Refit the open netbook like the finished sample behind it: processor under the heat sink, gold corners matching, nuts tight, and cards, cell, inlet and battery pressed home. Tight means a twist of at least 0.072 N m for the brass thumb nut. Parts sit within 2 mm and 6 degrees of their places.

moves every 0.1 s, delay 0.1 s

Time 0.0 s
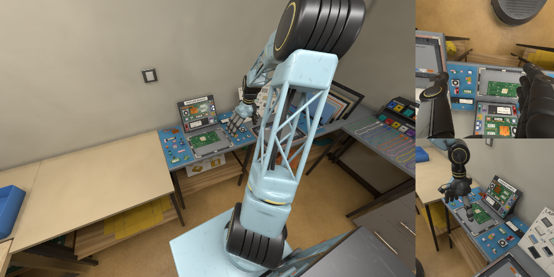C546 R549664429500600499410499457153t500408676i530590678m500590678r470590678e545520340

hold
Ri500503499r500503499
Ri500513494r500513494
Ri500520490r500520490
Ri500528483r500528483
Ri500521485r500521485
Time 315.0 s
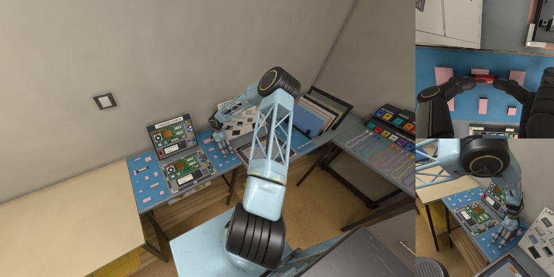C546 R518730450512599507548500413032t500471658i530621661m500526660r470620661e561575387

Ri500496503m500497499r500494504
Ri500495503r500494504
Ri500495503r500496503
Ri500495503
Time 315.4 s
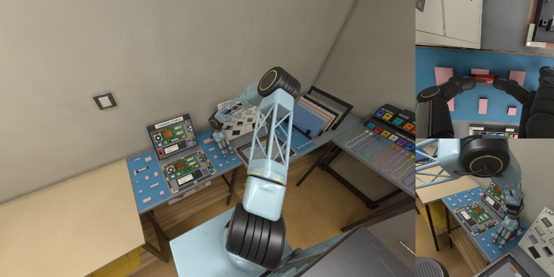C546 R518730450512599507548500413032t500471658i530615665m500526660r470613666e561575387

R499498500
R498497499
R498494498
R497491497
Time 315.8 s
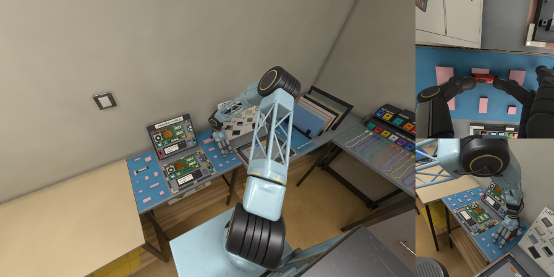C546 R518729450512599507548500413032t500471658i530611667m500526660r470611668e561575387

R494487494499500501500
R491485490e504491494
R484489481499500502500
R475496473498500504500
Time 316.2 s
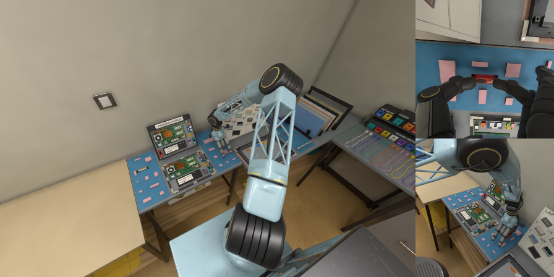C546 R516724447512599506548500413032t500471658i530610668m500526660r470611668e561571385

R469500465497500505500
R466500462497501505500
R464499460497501505500
R463500460496500505500e494496500
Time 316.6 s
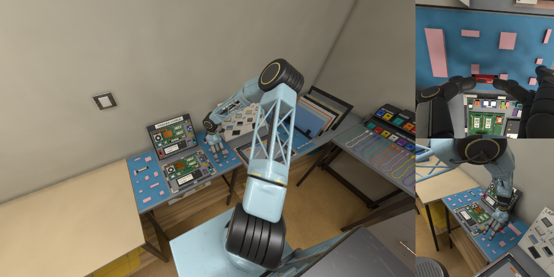C546 R503723433505600503548500412032t500471658i530610668m500526660r470611668e558566383

R465501460496500505500e495500501
R465500461497500506500e492498500
R464500460497500506500
R464500460496500506500
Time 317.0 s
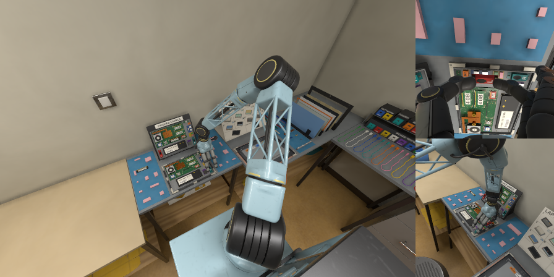C546 R486723416498600499547500412032t500471658i530610668m500526660r470611668e554564383

R465500461496500506500
R465500461497500505500
R464500460497500505500
R464500460496500506500
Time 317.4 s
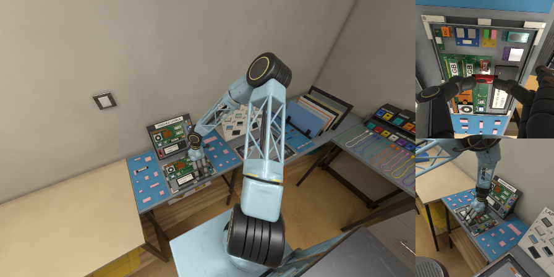C546 R471723398490599495547500412032t500471658i530610668m500526660r470611668e546562384

R465500461496500506500e482502504
R465500461497500506500e478501503
R465500462497500505500
R469500465497500505500
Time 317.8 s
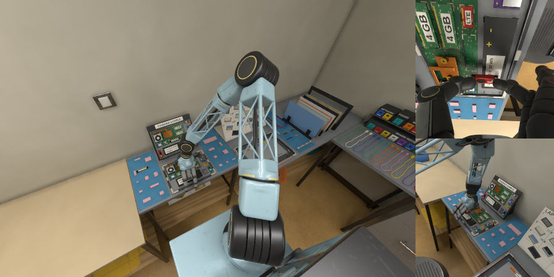C546 R455723381482598491547500412032t500471658i530610668m500526660r470611668e535561385

R475503472498500504500
R481507478498500503500
R488510487
R496511495499500501500
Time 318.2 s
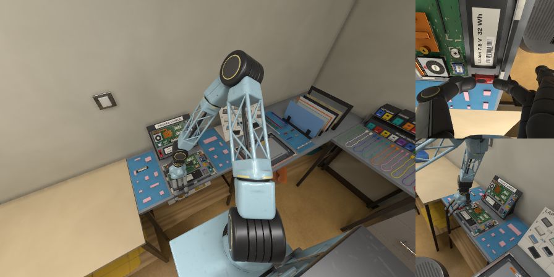C546 R443724368477596487547500411032t500471658i530610668m500526660r470611668e523560385

hold
hold
R501500500
hold
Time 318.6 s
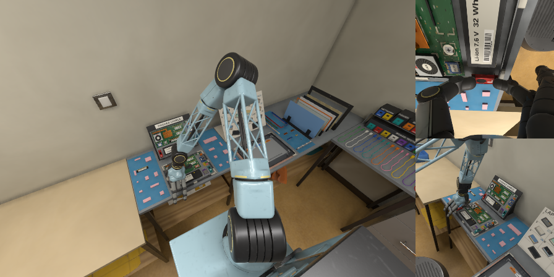C546 R442727367476596487546499411032t500471658i530610668m500526660r470611668e520562385

R500501501
R500502501
R500504502500499499500
R500505502
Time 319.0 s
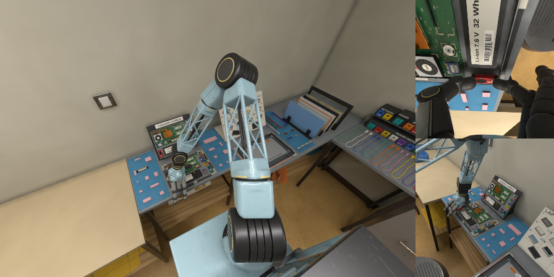C546 R442727367476596487546499411032t500471658i530610668m500526660r470611668e520563386

R500505501
R500504500
R500503500
R500502500
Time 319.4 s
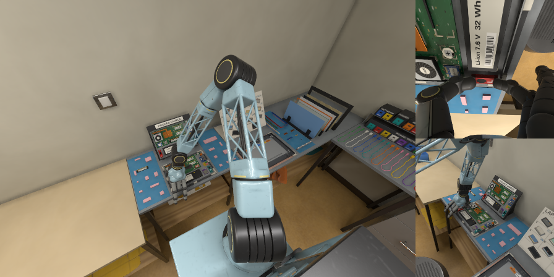C546 R442730368477596486547499412032t500471658i530610668m500526660r470611668e519564387

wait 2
Rt500501500m500498500
R500500500t500501500m500499500
Rt500499500m500501500
hold
Rt500498500m500502500
hold
Ri500502499r500502499
R500499500i500508495m500501500r500508495
R500498500i500510493r500510492
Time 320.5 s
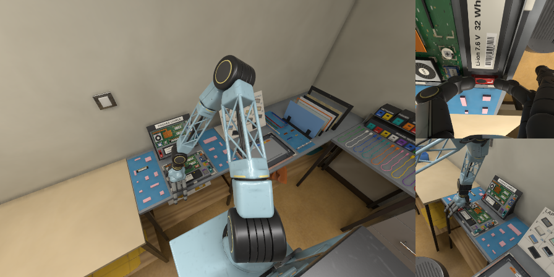C546 R442730368477596486547499412036t500469658i530611667m500528660r470611667e518565387

R500497500i500509493r500509493
R500497500i500506495r500507494
R500497500i500504496
R500498500i500503497
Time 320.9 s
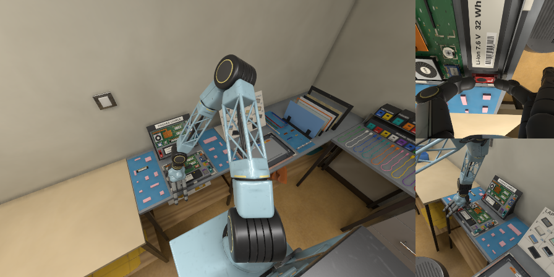C546 R442729368477596486547499412036t500469658i530622660m500529660r470623659e519564386

Rr500503497
hold
hold
R499494500t500504500m500497500r500503497
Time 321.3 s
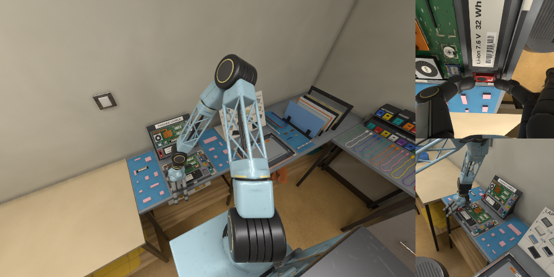C546 R442729368477596486547499412037t500469658i530624657m500529660r470622659e520564386

R496488502500500499500t500505500m500495500
R489488506500500498500t500505500m500495500
R480493512501500497500t500504500m500496500r500503497
R469497517502500496500
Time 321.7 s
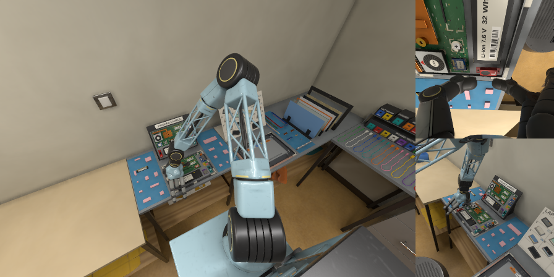C546 R439724370479597487547498412028t500473658i530624657m500524660r470621660e521563386

R462499521502500496500t500502498i500498502m500493497r500502498
R458499523502500495500t500499500i500501500m500499500r500504497e473518507
R458500525503500495500t500500499i500500501m500498500e469518505
R456500525503501495500t500501501i500500499m500502502e465517502
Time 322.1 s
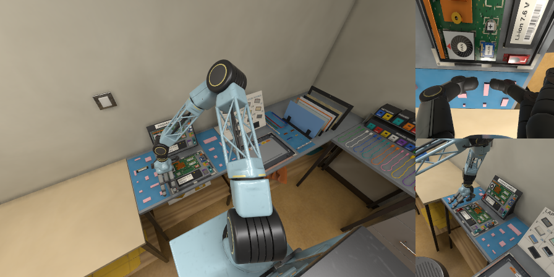C546 R422724379486598489547497412022t500475657i530625657m500520659r470622659e512569389

R455500525503501495500m500502501e463518501
R456500525504500494500i500501499e461518499
R457500524504500495500
R459500522503500495500
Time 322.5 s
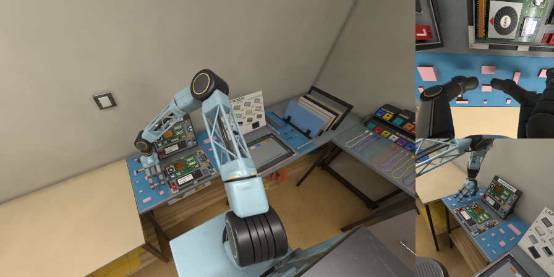C546 R404724390494600493547496412023t500476658i530625656m500522660r470625657e497578390

R463500521503500496500
R471504517503500497500
R479508512502500498500
R488510507502500499500
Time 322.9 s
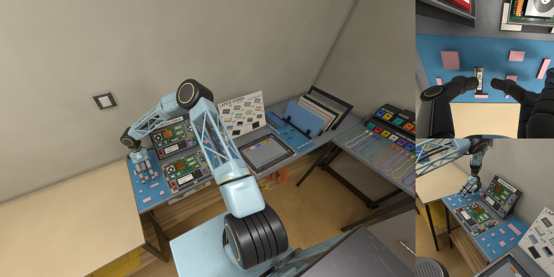C546 R389726399501600495547496412023t500476658i530625657m500522660r470625657e483586389

R496510503
R500506501
hold
hold
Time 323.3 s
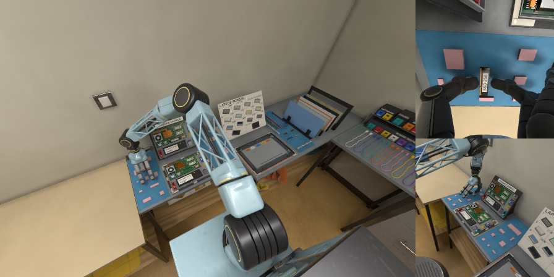C546 R387729400501600497547497412023t500476658i530625657m500522660r470625657e478590388

hold
R500503498
R500507498
R500508498
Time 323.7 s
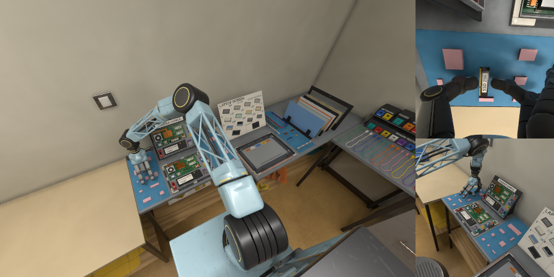C546 R387730400501600497547497412023t500476658i530625657m500522660r470625657e478590388

R500506500
R500503500
hold
hold
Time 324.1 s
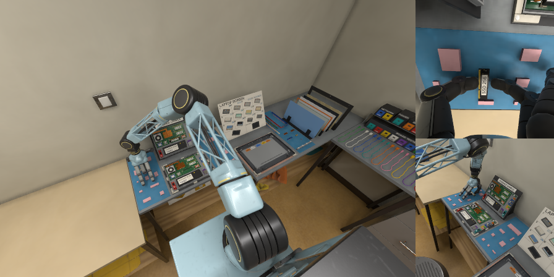C546 R387732399501600497547497412023t500476658i530625657m500522660r470625657e477592388

hold
Rt500504500m500496500
Rt500505500m500495500
Rm500495500
Rt500504500m500495500
Rt500499500m500499500
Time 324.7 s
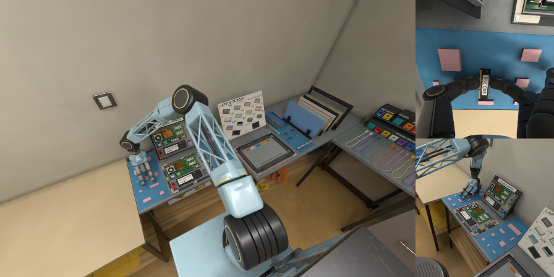C546 R387732399501600497547497412015t500480658i530625657m500518660r470625657e477592388

R500501500t500499499i500497503m500498498r500497502
Ri500495505r500495504
Rt500501499i500493506m500497499r500494505
Ri500496503
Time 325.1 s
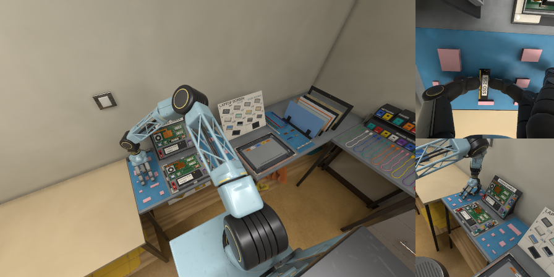C546 R387732399501600497547497412015t500479658i530623659m500517660r470622659e477592388

Ri500499501r500496503
Ri500498501r500497502
Rt500502499i500497502r500498502
Ri500499501
